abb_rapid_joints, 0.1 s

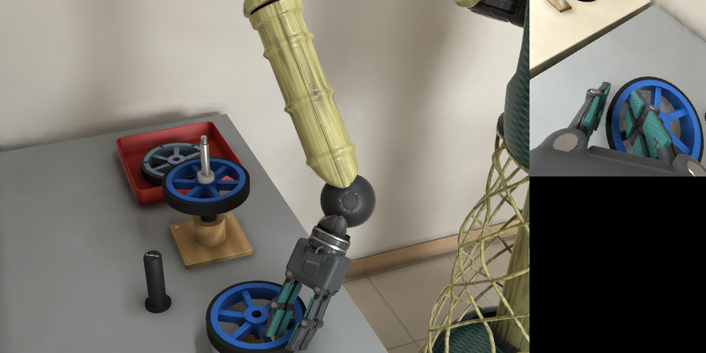R joints 114 26 30 119 -150 -45 122, 739 -137 76, 62 5 -79, 9 -100 0, 35. Torso joints 684. Camera 1294 385 868, -58 -60 -55, -72 70 0
MoveAbsJ [114.2,26.1,30.2,118.9,-149.7,-45.0,121.7], vmax, fine, tool0;
g_MoveTo 34.8;
Set_torso [683.7];

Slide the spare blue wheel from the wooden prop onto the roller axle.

MoveAbsJ [114.2,26.1,30.2,118.9,-149.7,-45.1,121.8], vmax, fine, tool0;
g_MoveTo 7.8;
